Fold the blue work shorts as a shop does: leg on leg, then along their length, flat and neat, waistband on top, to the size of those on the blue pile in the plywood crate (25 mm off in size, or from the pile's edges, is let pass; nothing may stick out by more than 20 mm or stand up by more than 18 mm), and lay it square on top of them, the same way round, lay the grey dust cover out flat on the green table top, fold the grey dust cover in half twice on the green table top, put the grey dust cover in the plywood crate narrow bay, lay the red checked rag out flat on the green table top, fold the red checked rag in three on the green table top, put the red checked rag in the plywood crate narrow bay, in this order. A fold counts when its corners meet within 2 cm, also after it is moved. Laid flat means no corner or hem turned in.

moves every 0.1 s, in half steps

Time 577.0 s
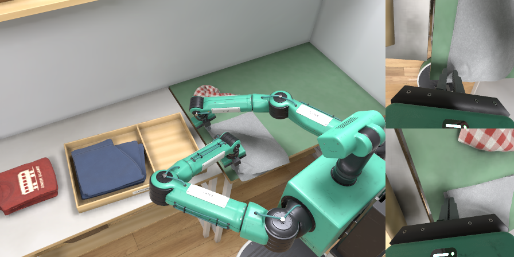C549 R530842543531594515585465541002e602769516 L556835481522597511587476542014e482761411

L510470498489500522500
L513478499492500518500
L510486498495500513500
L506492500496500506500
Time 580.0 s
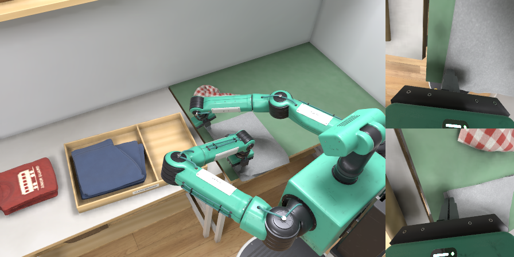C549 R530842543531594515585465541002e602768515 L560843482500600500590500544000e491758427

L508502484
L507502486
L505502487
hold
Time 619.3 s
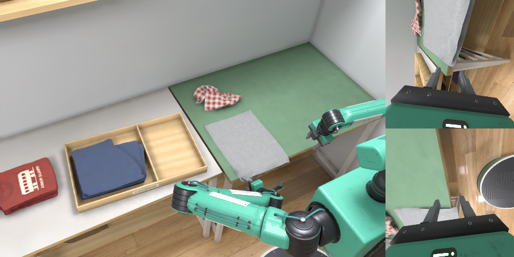C549 R647821503491598519543521412050e743756506 L564838462463553576523585452046e500776407

L497498499
hold
hold
hold
hold
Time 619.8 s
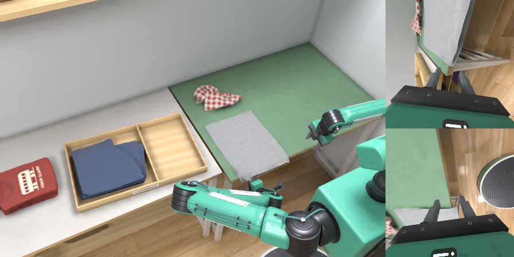C549 R647821503491598519543521412050e743755507 L564838462463553576523585452046e500775407

R497500493496500502500
R492504480492500506500e498498501
R484508468486498508500e496498502
R477510455480498510500e494502502
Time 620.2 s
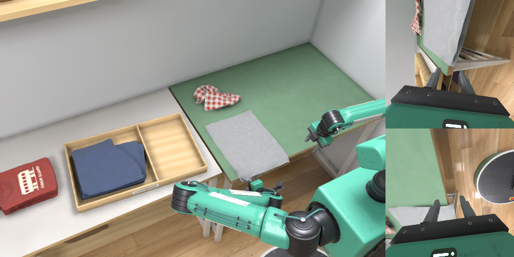C549 R645822499488598513542517411050e743755507 L564838462463553576523585452046e500775407

R469510441474498515500e494506502 Le500500500
R466510428466500518500
R459504417461502521500
R453494411455506523500
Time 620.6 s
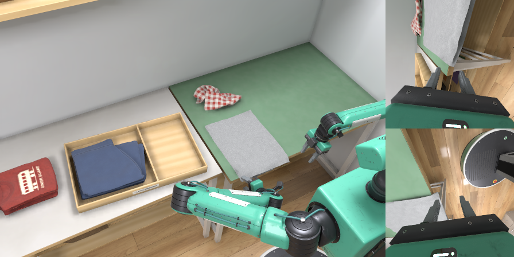C549 R637824483474596487541499409050e742758507 L564838462463553576523585452046e500775407

R449488404451508527500e489492505 L501500497
R444478402445512529500e490484506
R440466408442518528500e489498505
R436456414438526528500e491514504
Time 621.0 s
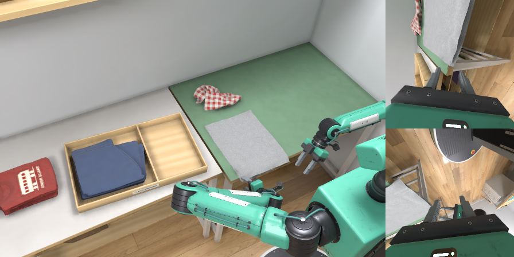C549 R627820466457580459535473410050e739758508 L564838462463553576523585452046e500775407

R435444427438532528500
R431438444435538527500e491516504
R430434466434546523500e487506505
R432438492436552518500e488508503
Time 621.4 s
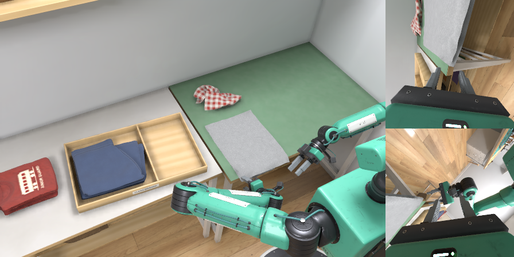C549 R611806454428544446517435426050e737760509 L564838462463553576523585452046e499776407

R436446513436558513500e492518501
R442452537439562510500e492516501
R452464557441566505500
R463472572446568501500
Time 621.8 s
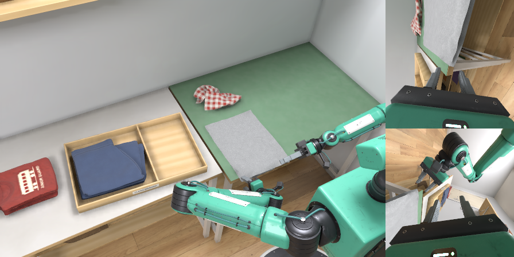C549 R599797463407521470493410458050e735762509 L564838462463553576523585452046e500775407

R478486578449570497500e496506502
R493498583452570494500
R508514583455568491500
R522528580458568487500
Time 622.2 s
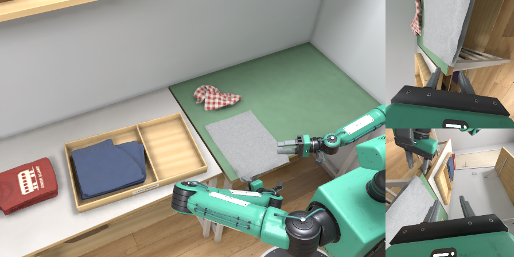C549 R598799481403523510476403498050e734763510 L564838462463553576523585452046e500775407

R537540573463566483500
R548548564467562479500e491496504
R559552554471560477500e491494504
R566550544476556478500e491496504
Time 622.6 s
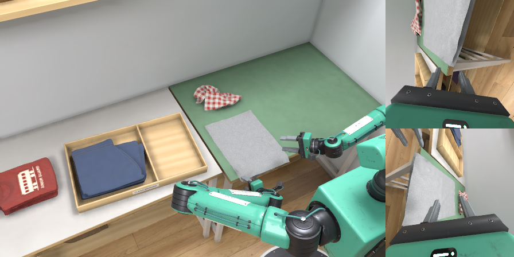C549 R609809494420543543469411533050e733763510 L564838462463553576523585453046e500775407

R570548534479550476500e493498503
R573546526482546477500e493500505
R572538518486542476500e493498503
R570534512488538477500e493500503
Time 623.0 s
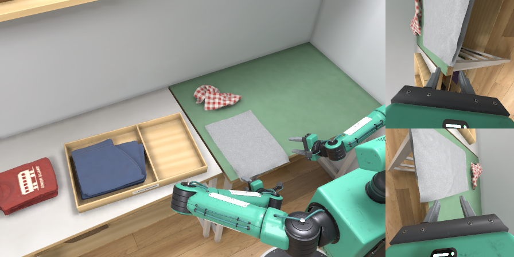C549 R624818499446561558468421553050e733763510 L564838462463553576523585452046e499776407

R563522506492532480500e493494503
R555522501494526481500
R546512501496520484500
R535510501497516488500
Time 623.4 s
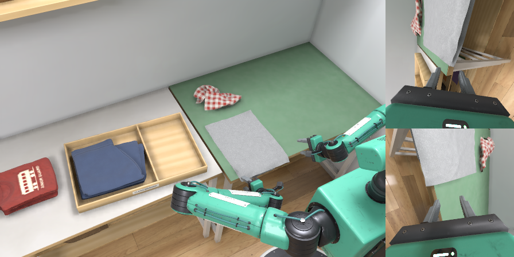C549 R635823500464569563469428562050e732762511 L564838462463553576523585452046e499776407

R528506499498512490500
R514502498
R506500498499502498500
hold
hold
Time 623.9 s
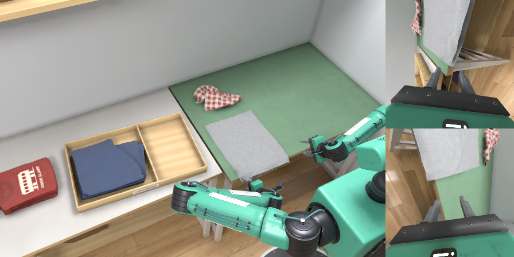C549 R638823500469571564469429564050e732763511 L564838462463553576523585452046e499776407

hold
hold
R497506488505500502500 L503498497501500502500
R494516474510500504505 L507500495503500503506e503518492
R488530462516500508500 L513504495506500504500e507532491
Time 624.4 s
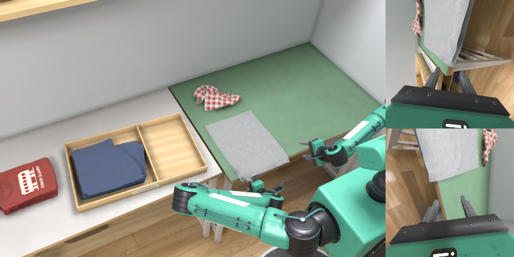C549 R637826497468567567471426560055e729765511 L565838461462551577522586454052e500777407

R482540456522500511503 L515508494508500503507e510538494
R476546458524500512500 L518512497508500503500e513542501
R471544467524500512500 L518512501509500505503e513542501
R467544473524500512500 L519512505510500504500e518542501
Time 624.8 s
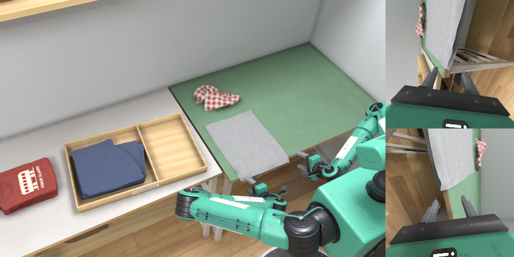C549 R631835489463552577477415547058e715780511 L568841461461546580520589459059e503786406

R465544478524500512500e445574482 L519514505513500505500e518540501
R464540487522500511500e468576474 L518516508513500505500e520540502
R465534495517500510503e484568472 L516514508513500505500e520538501
R470524500514500507500e493550477 L515510509510500504500e516534496
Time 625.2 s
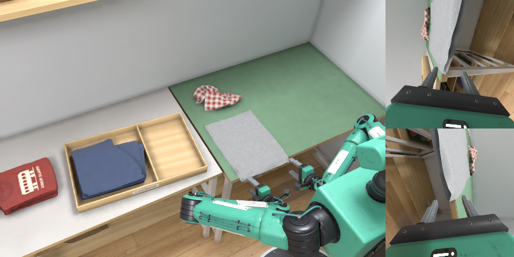C549 R624843487460537584484407534061e707796506 L572844463459537584516593467059e507795407

R478516500510498504500e496534484 L511508506508500503500e510528494
R489508500 Le504514494
hold
hold
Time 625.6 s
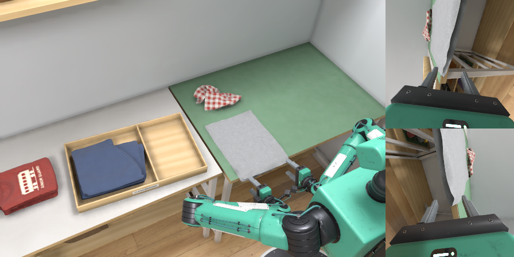C549 R622845487459534585485406531061e706800504 L573845464459534584515594469059e509798406

hold
R501500502e509506496 L498498505e497502493
R500502506e515510494 L496498510e495504487
R500504511 L492498516
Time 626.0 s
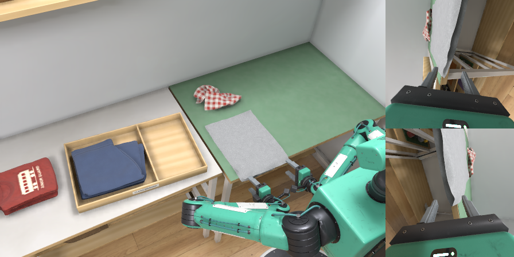C549 R622846488459534585485406531061e708801504 L572845465459535584515594469059e508799404

R498502516 L489498520
R497502519 L486498523
R495500519 L488498522
R493500520 L489498522
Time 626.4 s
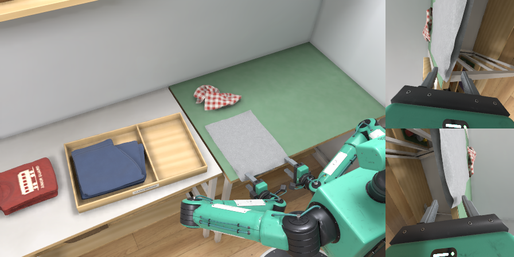C549 R620846493459534585485406531061e709800504 L569845470459535584515594469059e507797404

R489498522 L491496519501500502497
R489498522 L492496516
R491498519 L494496516
R494498516 L496498510
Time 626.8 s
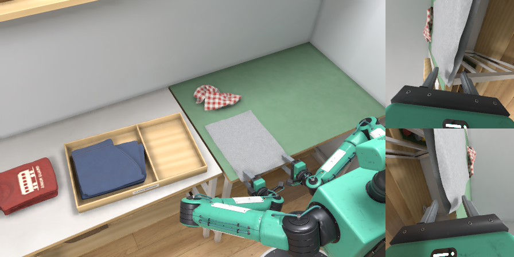C549 R618846497459534584485406531061e710798505 L567845474459534584515594469056e506796404

R496498510 L498498505
L499498503
hold
hold
L501498497
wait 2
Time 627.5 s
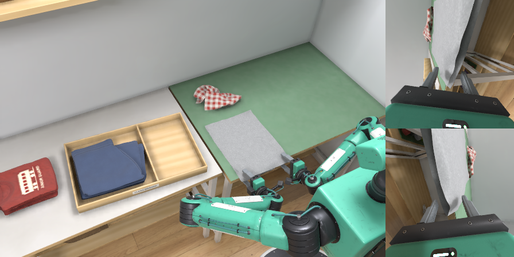C549 R618846498459534584485406531061e710798505 L567845475459534584515594469056e506795404

R502494495500500500489 L503494497500502500489e498492505
R505488491500502500479 L504490494500500500479
R506484489e497494503 L503488492500500500500
R506486489501500502491 L503488492500500500493
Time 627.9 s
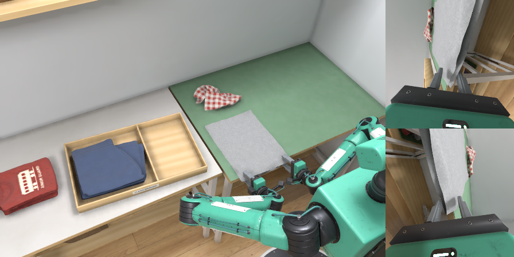C549 R618845497459534585485406531040e709798505 L568843474459534585515594469035e506794405

R503488492 L502490495
R502492495500500500491 L503492497500500500492
R501492497 L501494497
R501492497500500500493 L501496497500500500493
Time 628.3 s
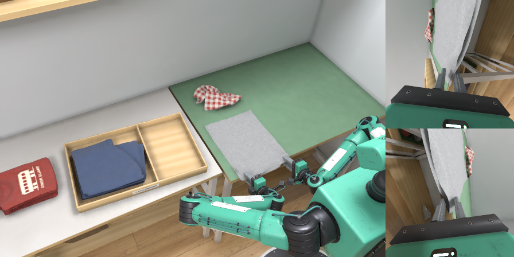C549 R619843496459534585486406531023e709797505 L568842473459534585515594469020e506794405

R500494500
R499498503502500499494 L500498500500500500496
R500500504 L500500500
R499500503500500500497 L500500500502500499497
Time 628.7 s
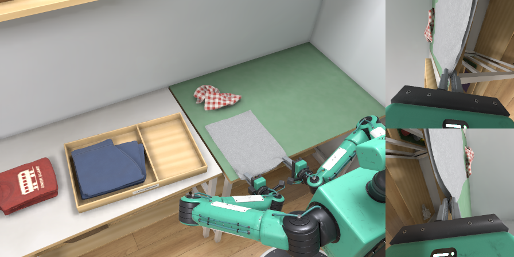C549 R619843496459534585485406530009e709797506 L568842474459534585515594469009e506794405

L500502500
R500502500500500500495 L499502498500500500495
L501502497
R501504497
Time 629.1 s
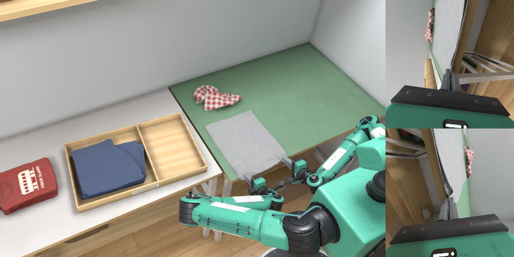C549 R618843497459534585485406530002e709797506 L568842474459534585515594469002e506794404

hold
hold
hold
R502492499494500496500 L502492499495500498500
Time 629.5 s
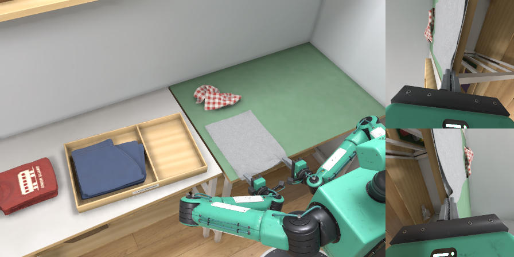C549 R618843497459533585486406530002e709797505 L568842474459534585515594470002e506794405

R502478499489500494500 L500478500490500496500
R501458502484500494500e509466516 L500460500486500493500
R501444502482500492500e508456518 L501446497482500492500
R499436503481500491500e508452518 L502440499479500491500
